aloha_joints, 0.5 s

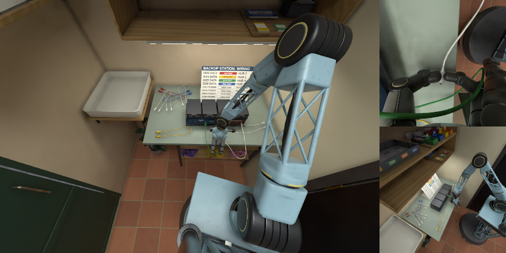R joints -3 45 19 129 -60 16 -115, 513 164 8, 0 0 -100, -98 -19 0, 3, tips 0 -15 157, 30 100 175, 0 11 159, -30 103 173. Torso joints 597. Base. Camera 8 224 896, 53 16 -83, 28 -96 0
[-0.049, 0.781, 0.335, 2.248, -1.042, 0.272, -2.014, 0.02, 0.000, -0.015, 0.157, 0.030, 0.100, 0.175, 0.000, 0.011, 0.159, -0.030, 0.103, 0.173, 0.597, 0.000, 0.000, 0.000]

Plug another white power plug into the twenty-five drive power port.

[0.033, 0.727, 0.434, 2.261, -0.971, 0.346, -2.088, 0.00, 0.000, 0.004, 0.145, 0.030, 0.096, 0.176, 0.000, -0.018, 0.138, -0.030, 0.108, 0.170, 0.597, 0.000, 0.000, 0.000]
